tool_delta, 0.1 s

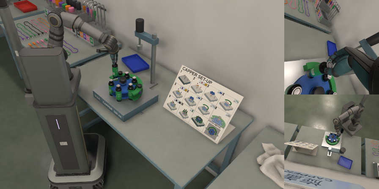R -166 815 1321, 0 100 0, 14 0 99, 17, tips 13 24 104, 20 53 105, 5 53 105. Base. Camera 1082, 1 63 77, 100 -1 0

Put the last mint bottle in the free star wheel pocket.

R497496506500500498485t501513496i499494498m500493497 B500500500
